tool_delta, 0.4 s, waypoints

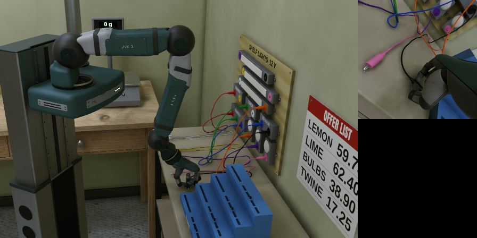R 54 855 1287, 2 100 -10, 98 0 20, 2, tips 18 34 107, 19 56 108, 6 45 62. Base. Camera 854, 1 41 91, 100 -2 0

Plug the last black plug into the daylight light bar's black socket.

R498502500490467458498t500504499i501497498m500500501
